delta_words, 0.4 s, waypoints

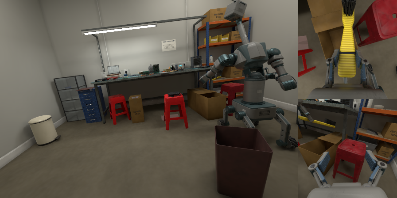R 1336 306 1621, -44 8 90, 88 -18 45, 96. L 951 278 1769, 9 89 44, 98 0 -20, 45. Base. Camera 893, -3 26 97, 99 12 0

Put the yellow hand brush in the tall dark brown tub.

R right 0 tipaway 0 L right 25 up 32 near 25 tipnear 3 ccw 5 tipleft 1 close 10 B500500500
